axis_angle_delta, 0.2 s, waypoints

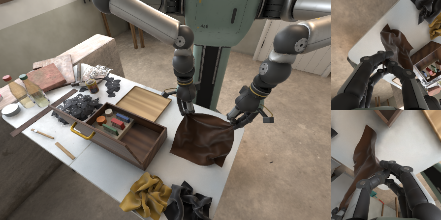R 470 -76 159, 6 12 -99, -86 -49 -11, 0, tips 0 0 141, 23 -5 143, 0 14 149, -23 -8 143. L 530 104 204, 5 -23 -97, 47 -86 22, 0, tips 0 3 144, 23 8 142, 0 -11 150, -23 7 143. Base. Camera 978 -32 729, -65 -18 -74, -22 97 -4

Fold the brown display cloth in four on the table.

right position: -0.8 0.1 2.4; rotation: 0.46 -0.24 -0.85 3.5; thumb: 0.0 0.7 -0.4; index: 0.0 0.0 0.0; middle: 0.0 -1.7 -0.6; ring: 0.0 0.0 0.0
left position: -0.4 0.3 1.8; rotation: 0.48 -0.16 -0.86 1.4; gripper: 0.1; thumb: 0.0 -1.3 -0.7; middle: 0.0 1.9 -0.8; ring: 0.0 0.0 0.0
base: 0.0 0.0 0.0
